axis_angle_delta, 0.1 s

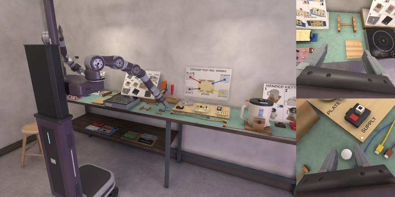R 642 -474 41, 49 -42 -76, -64 -77 1, 44. L 451 346 315, 69 -14 -71, -20 -98 1, 94. Base. Camera -789 -1003 575, 85 43 -29, 45 -89 -1

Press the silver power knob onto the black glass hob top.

right position: 0.0 0.1 -1.6; rotation: -0.50 -0.71 0.50 0.5
left position: 0.0 0.0 0.0
base: 0.0 0.0 0.0
